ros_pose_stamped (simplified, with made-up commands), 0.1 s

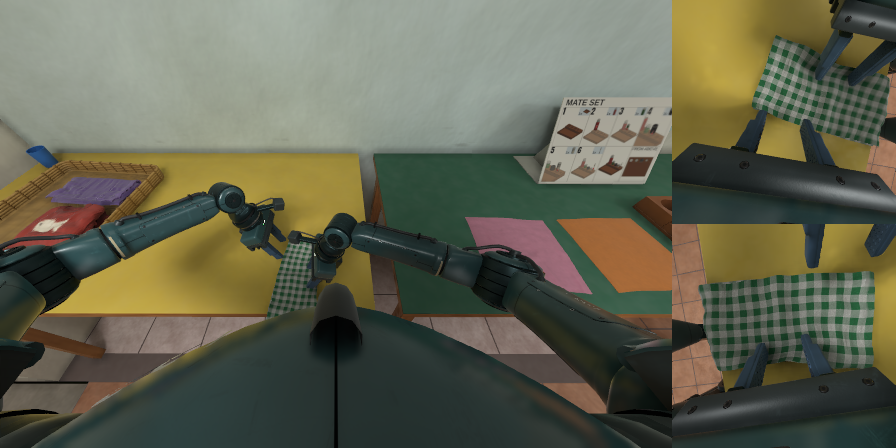R 403 68 16, -1 38 -92, 100 6 1, 47. L 476 161 49, 0 -39 -92, -100 1 -1, 48. Base. Head 0 50. Camera 106 0 588, 64 0 -77, 0 -100 0
right_pose: {position: {x: 0.4033, y: 0.0684, z: 0.0165}, orientation: {x: -0.670, y: -0.716, z: -0.137, w: 0.138}}
right_gripper: {position: 0.0474}
left_pose: {position: {x: 0.4757, y: 0.1612, z: 0.0489}, orientation: {x: 0.690, y: -0.697, z: 0.142, w: 0.137}}
left_gripper: {position: 0.0479}
base: {forward: 0.0000, left: 0.0000, turn_left: 0.000}
head: {pan: 0.000, tilt: 0.871}

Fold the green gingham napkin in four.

right_pose: {position: {x: 0.4023, y: 0.0694, z: 0.0205}, orientation: {x: -0.670, y: -0.717, z: -0.137, w: 0.138}}
right_gripper: {position: 0.0476}
left_pose: {position: {x: 0.4758, y: 0.1612, z: 0.0488}, orientation: {x: 0.690, y: -0.697, z: 0.142, w: 0.137}}
base: {forward: -0.0001, left: -0.0002, turn_left: 0.000}
head: {pan: 0.000, tilt: 0.869}
